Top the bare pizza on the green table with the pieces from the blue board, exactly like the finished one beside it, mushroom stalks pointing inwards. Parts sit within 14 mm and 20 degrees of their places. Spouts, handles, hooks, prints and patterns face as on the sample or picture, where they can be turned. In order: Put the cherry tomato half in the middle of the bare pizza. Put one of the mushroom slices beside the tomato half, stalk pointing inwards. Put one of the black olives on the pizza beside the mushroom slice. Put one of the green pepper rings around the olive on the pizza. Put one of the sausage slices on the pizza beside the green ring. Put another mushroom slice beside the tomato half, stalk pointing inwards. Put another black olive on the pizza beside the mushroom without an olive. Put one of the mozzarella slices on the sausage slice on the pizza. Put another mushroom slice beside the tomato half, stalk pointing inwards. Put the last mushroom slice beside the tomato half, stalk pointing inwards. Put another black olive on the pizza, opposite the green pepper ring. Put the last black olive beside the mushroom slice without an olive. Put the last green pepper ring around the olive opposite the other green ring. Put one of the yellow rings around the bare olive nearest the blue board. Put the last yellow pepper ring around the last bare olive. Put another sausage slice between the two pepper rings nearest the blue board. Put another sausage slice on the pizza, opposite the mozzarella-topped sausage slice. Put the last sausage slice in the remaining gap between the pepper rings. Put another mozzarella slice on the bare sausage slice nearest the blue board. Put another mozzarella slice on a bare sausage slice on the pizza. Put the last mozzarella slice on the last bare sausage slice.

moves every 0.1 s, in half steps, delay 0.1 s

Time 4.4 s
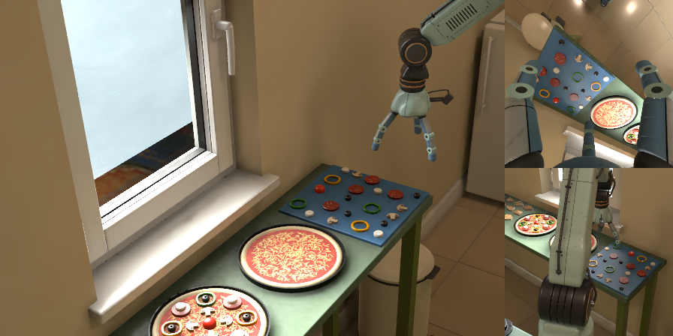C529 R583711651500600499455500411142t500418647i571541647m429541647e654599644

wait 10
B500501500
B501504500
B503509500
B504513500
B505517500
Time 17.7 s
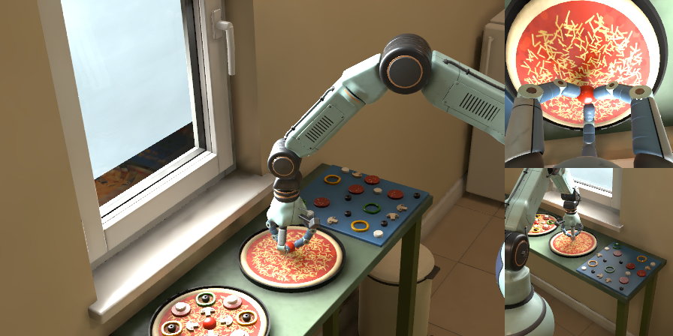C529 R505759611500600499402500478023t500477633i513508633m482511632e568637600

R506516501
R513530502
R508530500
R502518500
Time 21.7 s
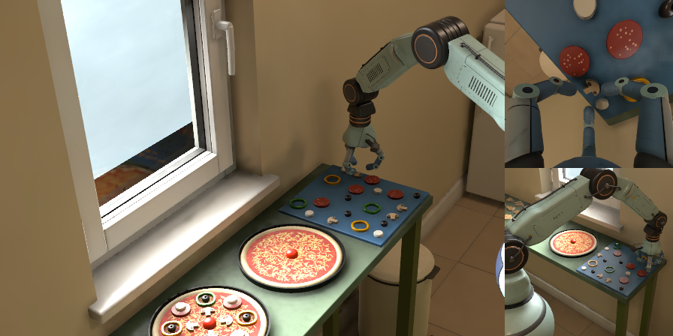C529 R559763706500600500401500515037t500474632i523513632m477513632e596645649

R500516498t500503500i496498500m504498500
Rt500502500i496498500m504498500
R500502500t500503500i496498500m504498500
Rt500503500i496498500m504498500
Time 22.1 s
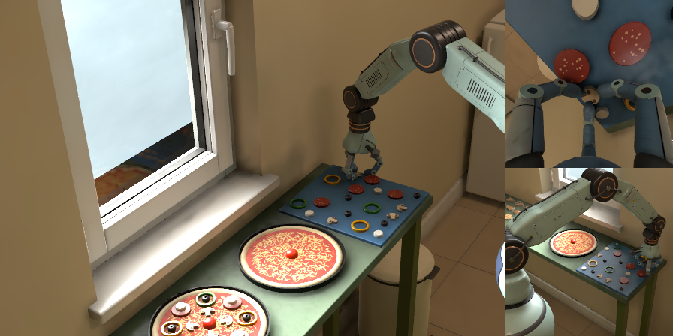C529 R559766706500600500401500514027t500478632i519511632m482511632e596648650

Rt500503500i496497500m504498500
Rt500503500i496497500m504498500
Rt500504500i498499500m500500501
Rt500504500i500501500m499500500
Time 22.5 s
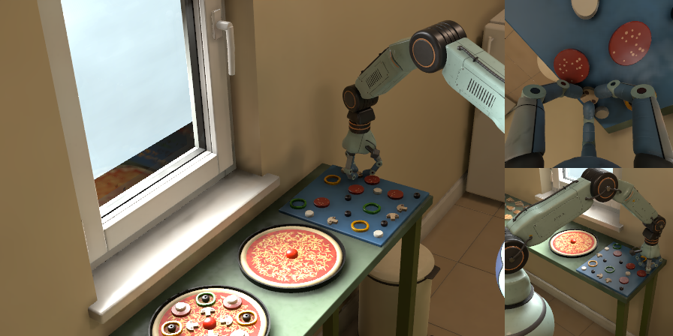C529 R559766706500600500401500514020t500481632i516508633m485509633e596648650

Rt500500499i498499499m502499499
R500500500t500501499i495497497m506497497
R500488500t500501498i494496496m507496496
R497476496
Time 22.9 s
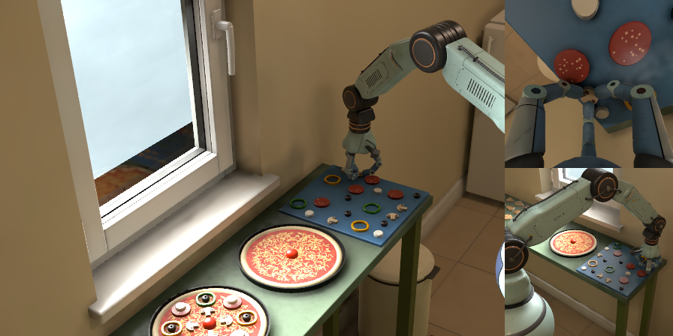C529 R559766706500600500401500514019t500482632i515508633m484508633e596648650

R490464481500496500500i495497497m506499497
R480460459500490500500i494498497m505501498
R466466427500484500500t500502500i497499499m502499499
R454476405500480500500t500499502i501501503m498501503
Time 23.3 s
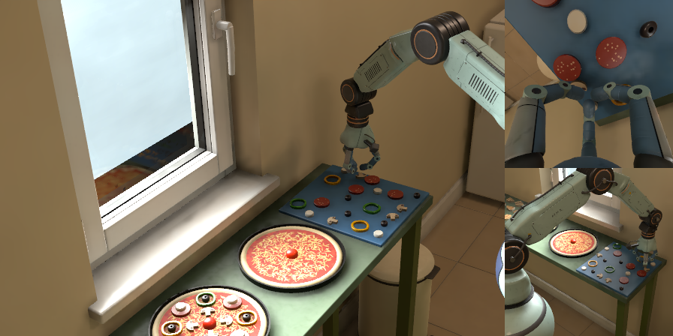C529 R556758700500600500400500509010t500484631i510506630m490506630e595641646

R467488431500484500500t500503502i499499503m501499503
Rt500504501i498499502m502499502
R500500500t500505500i496498500m504498500
R500500502500500500500t500505500i495497500m505497500
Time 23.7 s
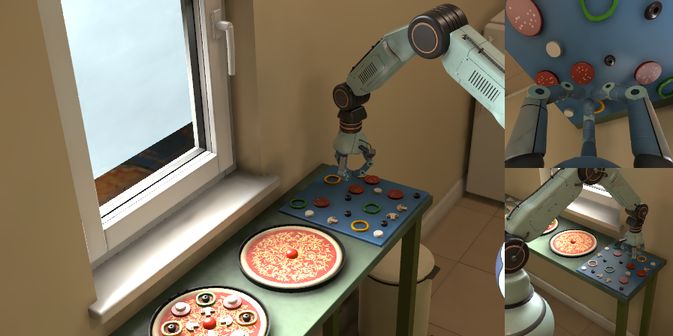C529 R550756688500600501400500500006t500487632i509505633m491505633e592634639

Rt500505500
Rt500502500i498499500m502499500
R512500490500494500500t500487500i513508499m487508499
R530500474500484500500t500482500i518511499m482510499
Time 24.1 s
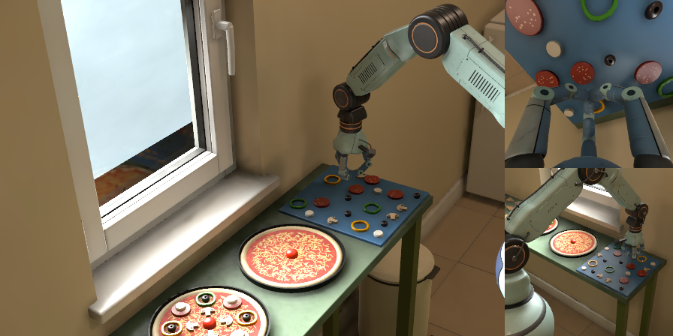C529 R551756688500600501400500499001t500491633i507504634m493504634e592634639

R552500454500470500500t500483501
R575500435500458500500
R586498427500452498500i504502500
R588498425498450498500t500499500
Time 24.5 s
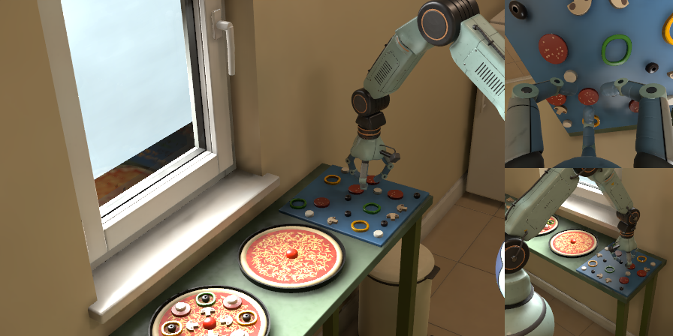C529 R563756677499600501403499474039t500472634i524514633m476513633e596626635

R582506430498454498500t500500499
R572516438500460498500t500500499
R550520454500470498500
R533520471498480498500
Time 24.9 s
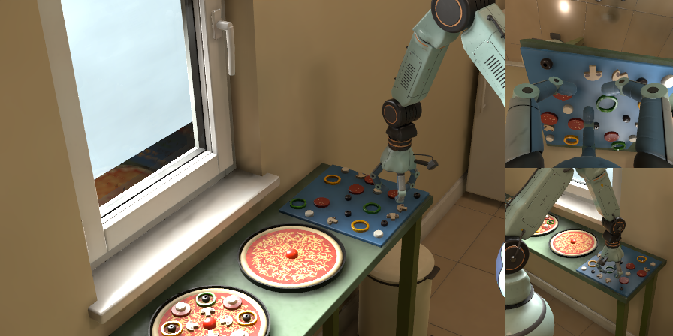C529 R580758663499600501416500445040t500472633i525514633m475514633e602617631

R516514487498490498500
hold
R502502500
hold
R500500500t500502500i499499500m501500500
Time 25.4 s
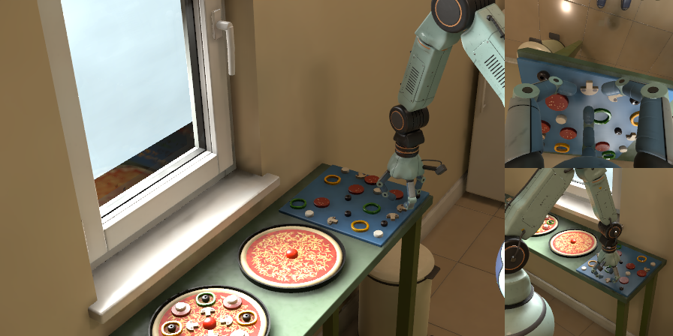C529 R583760660500600500420500439041t500472633i525514633m475514633e602617631

R498512500t500505500i496498500m505498500
R500528502500502500500t500505500
R500532502500504500500t500504500i496498500m505497500
R500520502t500503500i496497500m504497500
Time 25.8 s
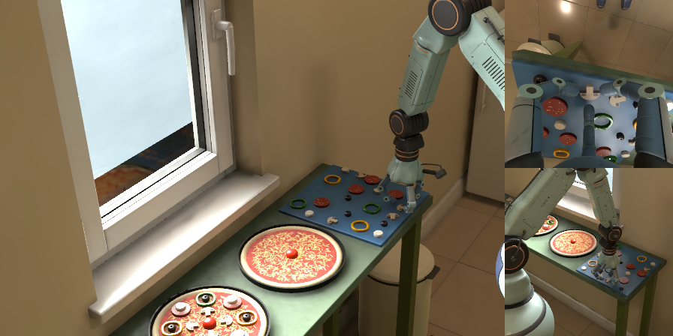C529 R583764660500600500420500440032t500476633i522513633m479512633e601620633

R500510500t500503500i496497500m504497500
Rt500503500i496497500m505497500
Rt500503500i495498500m505498500
Rt500504500i495498500m505498500
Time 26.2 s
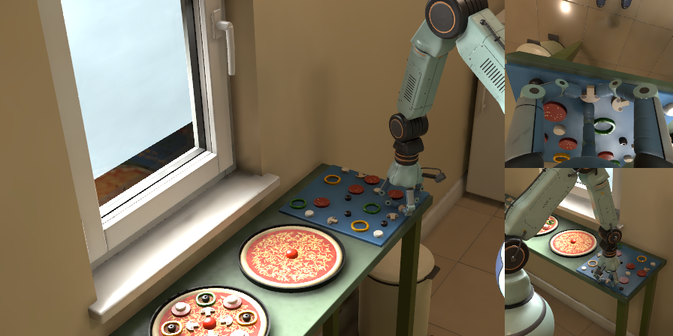C529 R583766660500600500419500441023t500480633i517509633m484509633e600622634

Rt500504500i495498500m501500500
Rt500500499i498499498m502499498
Rt500501498i495498496m505497496
Ri496498496
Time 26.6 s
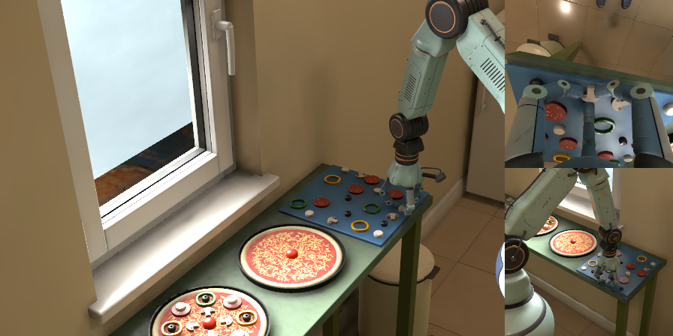C529 R583766660500600500419500441019t500482633i515508633m485509633e600622634

hold
R500492500i496499498
R500480500
R489468494500504500500
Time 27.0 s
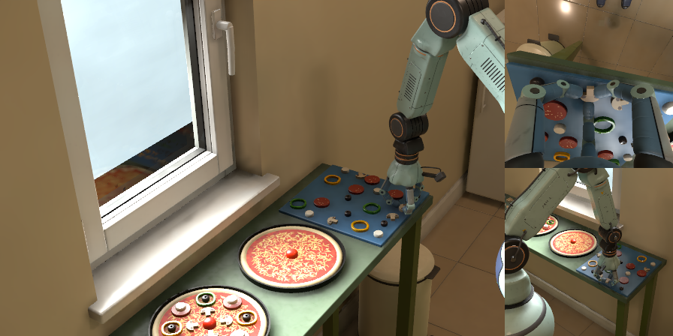C529 R583765660500600500419500441019t500481632i515508632m485508632e600621634

R471462485500510500500
R442464470500520500500
R413472457500532500500
R393482449500538500500t500502499
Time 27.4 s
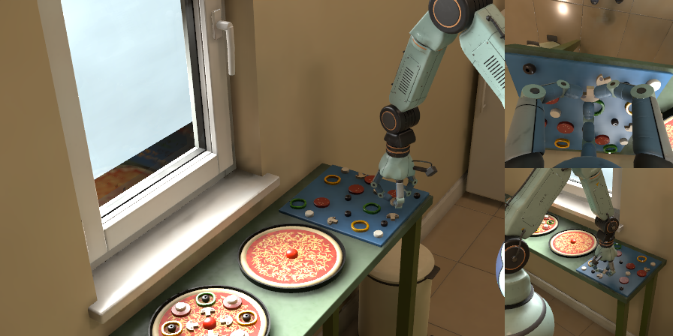C529 R574757656500600500413500451019t500481632i515508632m485508632e600617628

R388494446500538502500
R388500446498540502500i495499497
R390500447498540502500
R390500447498540500500
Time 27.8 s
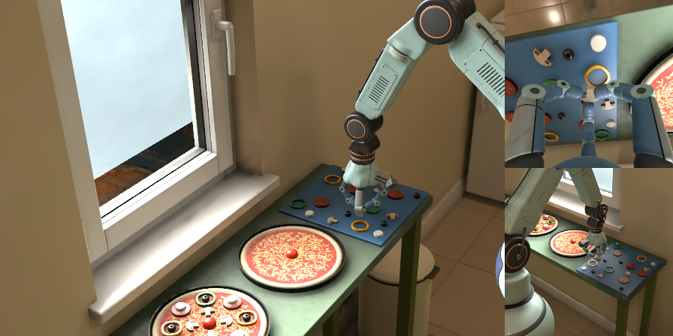C529 R550756644500600500403500478019t500481632i515508632m485508632e590619619

R392500447500540500500
R390500445500540502500
R390500447500538502500
R395502449498538502500
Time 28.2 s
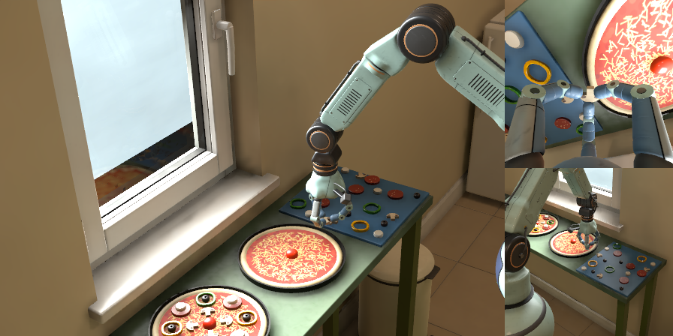C529 R527755633501600501400501507019t500481632i515508632m485508632e580625612

R404502455498536502500
R426508465498526502500
R453518476500516502500
R478528490500508502500
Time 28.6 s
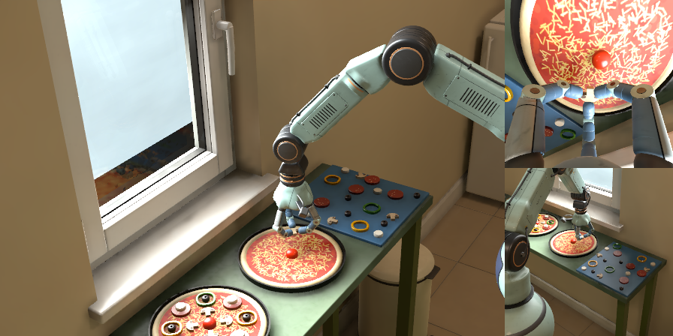C529 R508757624501600500404501529019t500481632i515508632m485508632e571635606

R491534498500504502500
R500532500
R502522500
R500512502
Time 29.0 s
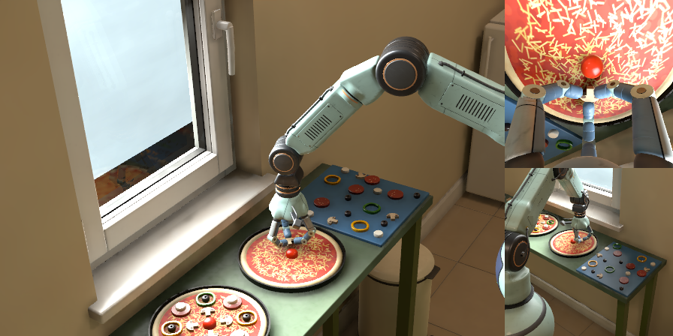C529 R507763623500600500405500532019t500481632i515508632m485508632e567640606

R500504502
hold
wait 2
R500496500t500501499i498500499m502499499
R500490500t500499500i501500500m499500500
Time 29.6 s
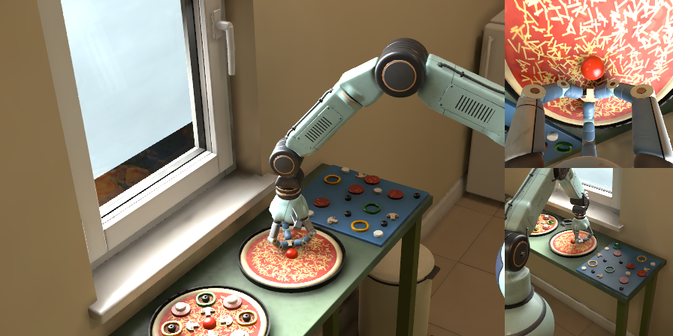C529 R507764623500600500405500532019t500481632i515508632m485508632e567641606

R500476500t500497500i502501500m498501500
R502464500t500495500i504502500m496502500
R511464502t500495500i505504500m494504500
R526472507
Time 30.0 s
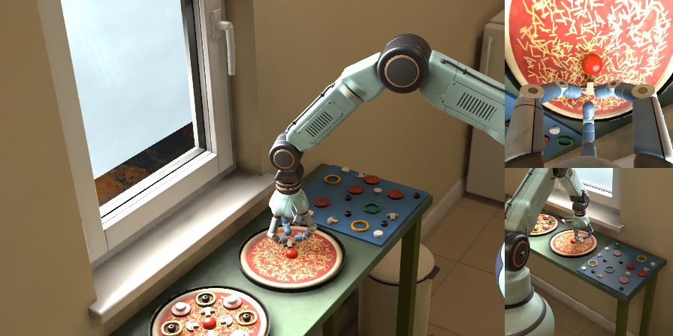C529 R507759623500600500405500532023t500479632i517509632m484509632e569638605

R552482517
R578490526500502500500
R600498532500504500500
R613504536500504498500
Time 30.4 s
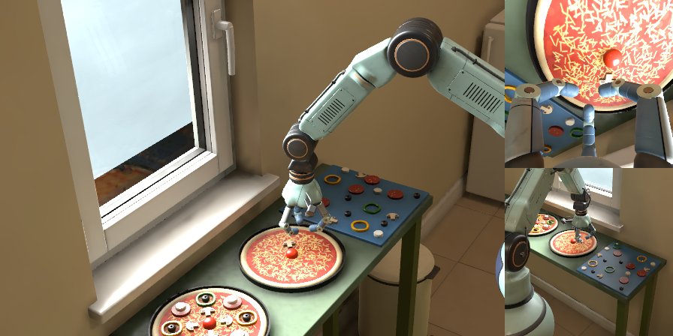C529 R517755626499600500405499532032t500475632i521512632m479512632e575629607

R617504537500504498500
R619502539
R617500539500504498500
R615502537500504498500
